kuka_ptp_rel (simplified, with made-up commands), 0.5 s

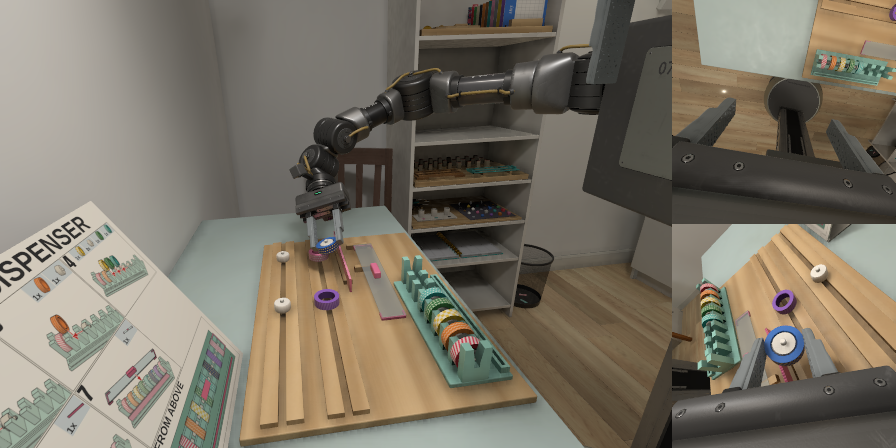R joints 88 45 -109 76 -33 49 -111, 597 -238 91, -3 81 -58, 93 -18 -31, 44. L joints 157 25 -117 123 -60 53 -173, 365 174 391, 0 0 -100, 0 -100 0, 110. Torso joints 704. Camera 607 422 389, -4 -93 -37, -100 6 -4

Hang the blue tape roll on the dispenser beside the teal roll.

R: PTP_REL {A1 -4.15, A2 6.22, A3 16.28, A4 19.85, A5 -9.25, A6 -17.22, A7 55.38}
R: GRIP(30.1)
L: PTP_REL {A1 -0.01, A2 0.03, A3 -0.04, A4 -0.01, A5 -0.01, A6 -0.02, A7 -0.06}
